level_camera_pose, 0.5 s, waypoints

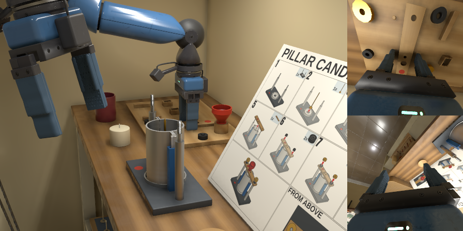R -125 172 523, 24 97 -6, 37 -3 93, 94. L 37 379 1077, 0 100 0, -25 0 97, 54. Base. Camera 1254, 0 32 95, 100 0 0
R469543381524597494537497593094 L509595519500600500475500597054 B500500500

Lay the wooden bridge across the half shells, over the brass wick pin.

R469543381524597494536497593094 L509595519500600500474500597000
